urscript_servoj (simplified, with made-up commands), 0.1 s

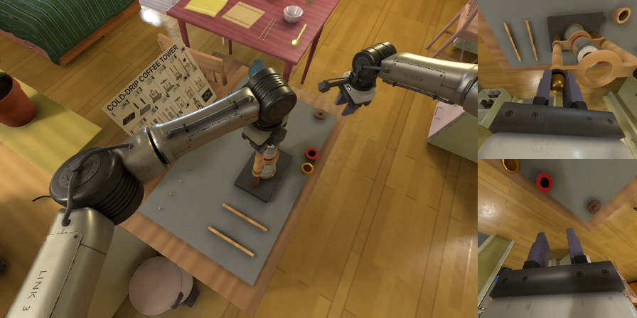R joints 91 50 -118 67 -78 65 104, 600 -460 256, 0 0 -100, 100 1 0, 33. L joints 76 -6 -82 74 74 -95 108, 497 -148 332, 1 0 -100, 50 -86 0, 23. Torso joints 750. Base. Head -15 63. Camera 221 -16 838, 43 -11 -89, -25 -97 0
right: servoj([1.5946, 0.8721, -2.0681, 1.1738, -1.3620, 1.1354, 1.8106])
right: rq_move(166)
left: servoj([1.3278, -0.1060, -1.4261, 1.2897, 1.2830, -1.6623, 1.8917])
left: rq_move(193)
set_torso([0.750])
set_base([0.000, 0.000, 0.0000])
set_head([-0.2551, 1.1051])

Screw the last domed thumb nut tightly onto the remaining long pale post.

right: servoj([1.5966, 0.8735, -2.0683, 1.1766, -1.3625, 1.1369, 1.8119])
left: servoj([1.3583, -0.1023, -1.4651, 1.2888, 1.3328, -1.6334, 1.4289])
left: rq_move(217)
set_torso([0.749])
set_base([0.000, 0.000, 0.0001])
set_head([-0.2522, 1.1045])
